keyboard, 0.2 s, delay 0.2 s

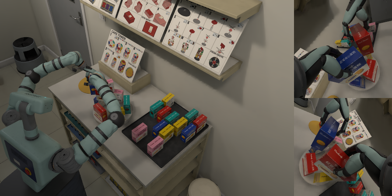R -273 1097 1216, 0 100 0, 21 0 98, 41, tips 13 11 105, 18 65 105, 3 65 105. L -358 1097 1309, 3 98 -19, -99 0 -13, 40, tips 13 -13 104, 18 -66 105, 3 -66 105. Base. Camera 1417, 1 69 72, 100 -1 0

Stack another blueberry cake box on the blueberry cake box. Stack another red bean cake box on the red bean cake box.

R> f36 x15 L> f36 x15
